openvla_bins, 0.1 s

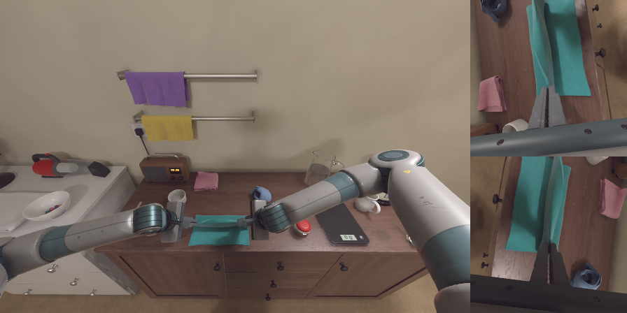R 45 282 678, -28 41 87, 0 -90 43, 4. L -177 286 676, 28 41 87, 0 90 -43, 3. Base. Head 0 35. Camera 802, 0 -82 -58

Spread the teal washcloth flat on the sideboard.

129 134 126 132 127 130 11 128 134 126 130 130 128 9 128 128 128 128 128
